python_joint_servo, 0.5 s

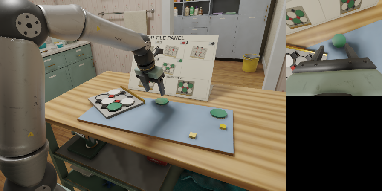R joints 15 9 1 104 1 47 -3, 546 -123 76, 33 -7 -94, -20 -98 0, 70. Torso joints 331. Camera -94 -420 411, 78 43 -45, 46 -89 -7
arm.servo_j([0.260, 0.160, 0.017, 1.807, 0.016, 0.828, -0.051])
arm.gripper.move(0.070)
torso.move(0.331)

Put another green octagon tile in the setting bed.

arm.servo_j([0.305, 0.235, 0.015, 1.762, 0.059, 0.792, -0.176])
